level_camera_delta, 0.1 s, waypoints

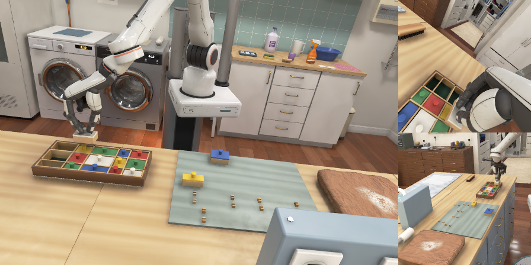R -315 462 799, 3 100 -1, -100 3 0, 4, tips 21 55 176, 33 79 178, 9 81 178, -15 60 80, -31 59 72. Base. Camera 579, 6 48 88, 99 -12 0

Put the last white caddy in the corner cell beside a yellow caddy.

R457504495501500503496t502517494i498492497m499492496r500500500l501500501 B500500500
